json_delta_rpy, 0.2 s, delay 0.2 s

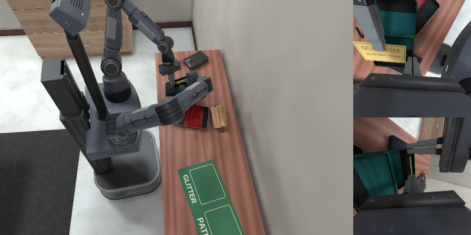R 450 47 116, -19 74 -64, -16 62 77, 0. L 371 65 93, 8 -33 -94, -97 -25 1, 2. Base. Camera 193 -875 1210, 12 53 -84, 98 -20 1

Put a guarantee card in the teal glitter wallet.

{"right": {"grip": 0.33}, "left": {"position": {"x": 0.4, "y": 0.0, "z": 0.0}, "rotation": {"roll": -0.1, "pitch": -0.2, "yaw": -0.2}, "grip": 0.00}}
